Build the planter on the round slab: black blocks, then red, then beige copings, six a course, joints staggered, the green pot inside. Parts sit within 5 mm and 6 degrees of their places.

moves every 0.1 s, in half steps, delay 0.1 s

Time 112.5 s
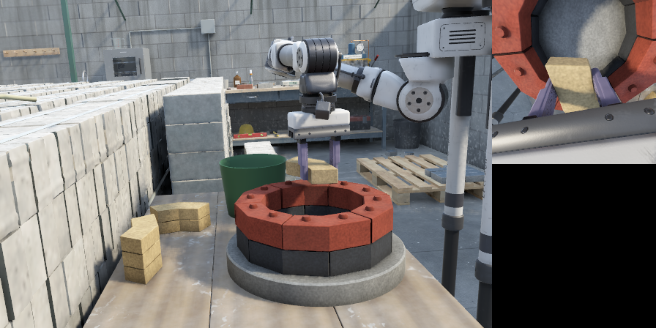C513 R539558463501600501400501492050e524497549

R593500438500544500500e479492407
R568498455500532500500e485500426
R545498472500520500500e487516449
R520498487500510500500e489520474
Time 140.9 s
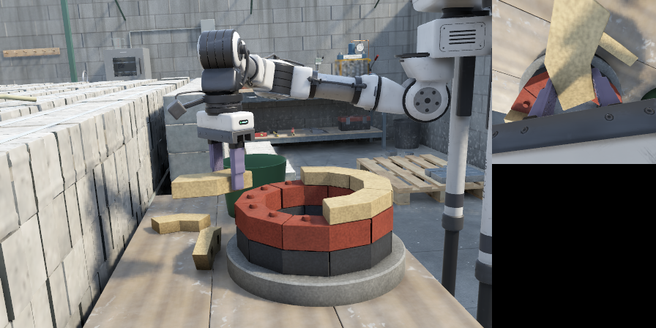C513 R498554440500600500461500592050e516509526

R613498443499586498500
R600498448500578500500
R573498462500558500500
R544498477498536501500
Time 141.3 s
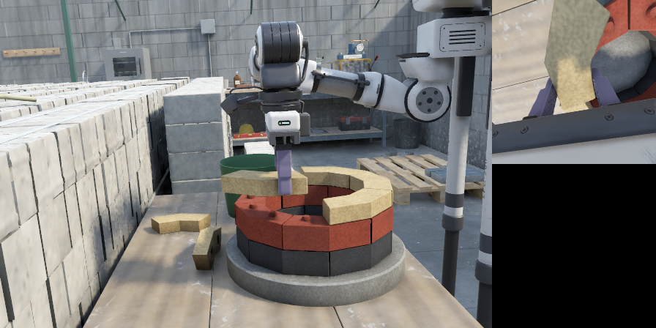C513 R518554429500600501515499599050e517504518

R519498489498516501500
R506498498500506500500
hold
R500498500
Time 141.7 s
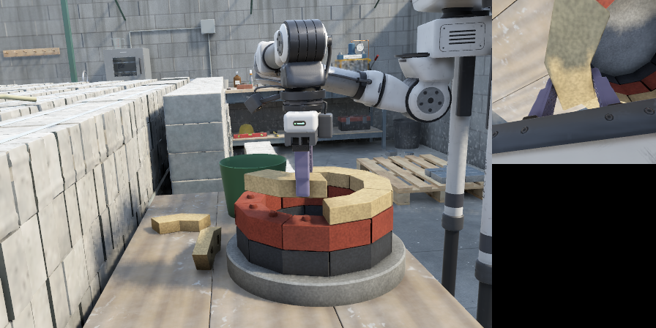C513 R521554428501600500523500597050e518504517

R499500498
R501510497501498502500
R502524499
R503534503e494524502
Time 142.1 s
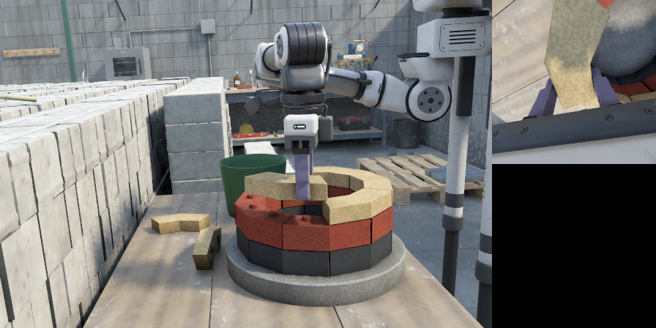C513 R521556428501600500522500598050e517505517

R503536507e494524507
R503532507
R501528506500500500522
R501522502
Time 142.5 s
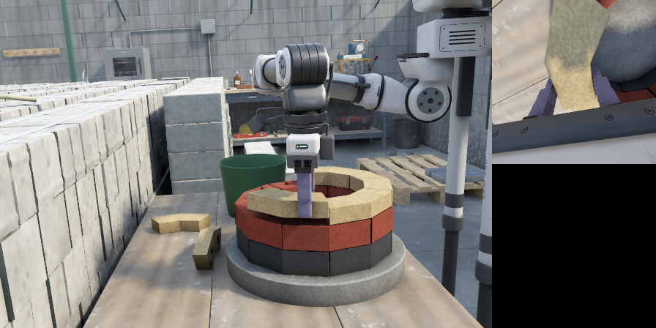C513 R522564429501600500522500598050e516509518

R500514500
hold
hold
hold
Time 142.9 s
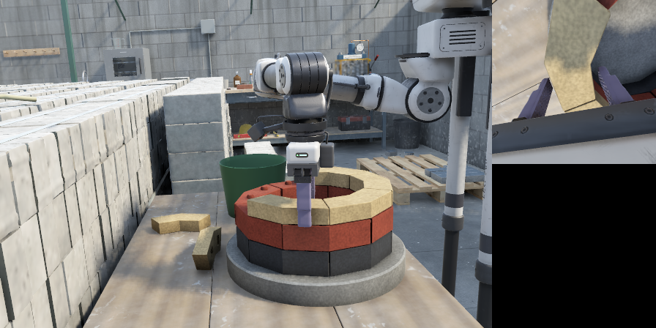C513 R522566429501600500522500598072e516510518

hold
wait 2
R500490500
R500474500
R501452502
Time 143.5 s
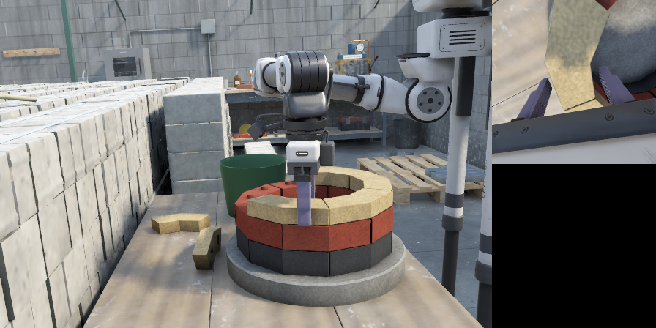C513 R522562429501600500522500598072e516509518

R498438505
R486444519
R473462538
R454482565
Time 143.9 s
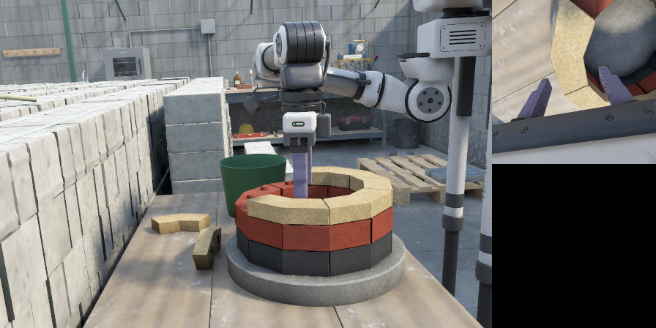C513 R519552433500600500522500598072e517504522

R438494588
R426500602
R423504605e509518592
R422518608e513526590
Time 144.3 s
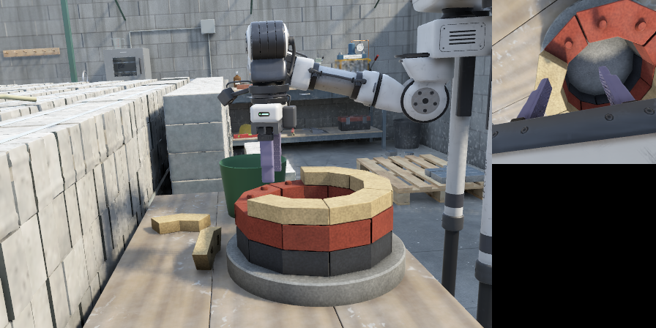C513 R505552453501600500522500598072e519506541

R424536607e516534589
R422560608
R422578608
R423588609
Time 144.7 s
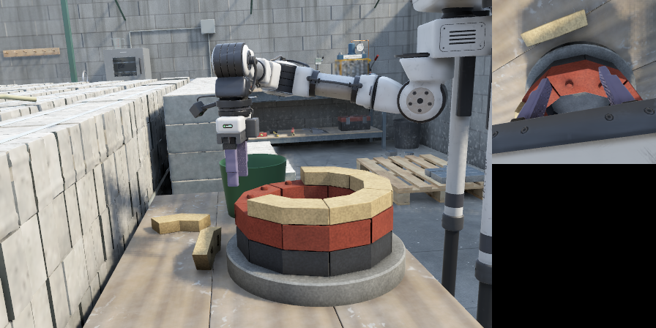C513 R489563476501600499522500598072e523514558

R423592609
R424588607
R426578606
R430554600
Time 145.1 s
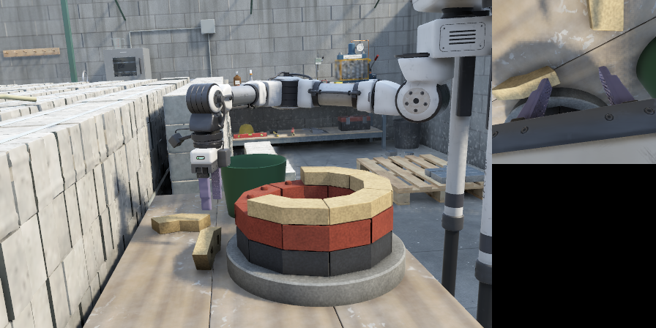C513 R474581498501600499521501598072e528524570

R436534589
R453514564500500500500
R472504540
R488500518
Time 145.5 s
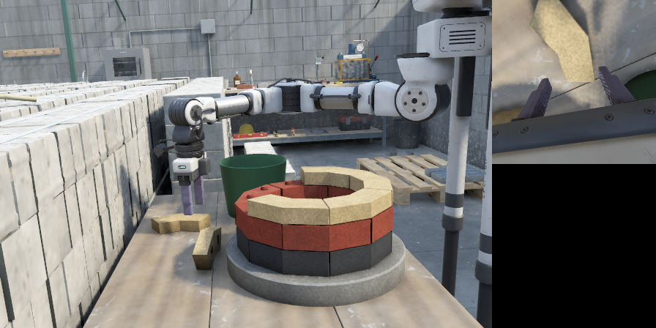C513 R464586513501600499521501598072e530526573

R496500506
hold
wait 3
R501498497
hold
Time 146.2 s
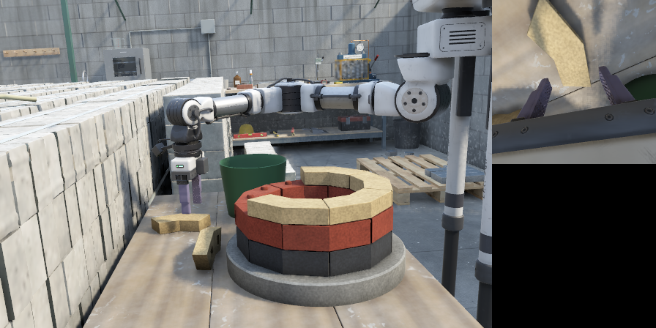C513 R463586514501600499522501598072e530526573

hold
hold
R498520501
R498538501
